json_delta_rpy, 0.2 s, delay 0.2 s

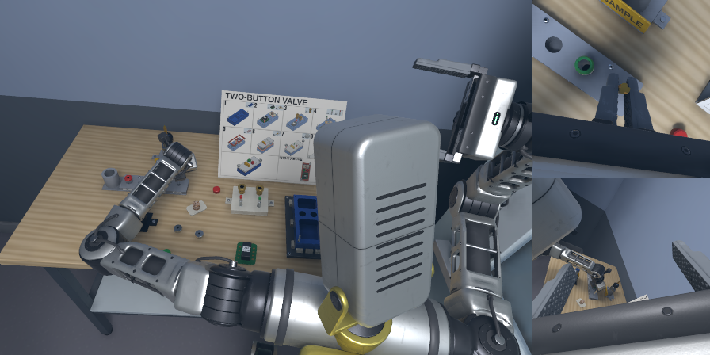R 257 -9 597, 13 99 -2, 67 -7 74, 110. L 495 509 78, 46 30 -84, 54 -84 0, 9. Base. Camera -186 158 856, 68 6 -73, 17 -98 8

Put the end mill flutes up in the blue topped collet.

{"left": {"position": {"x": -31.0, "y": 14.6, "z": 24.4}, "rotation": {"roll": 0.0, "pitch": 0.1, "yaw": 3.4}, "grip": 0.00}}
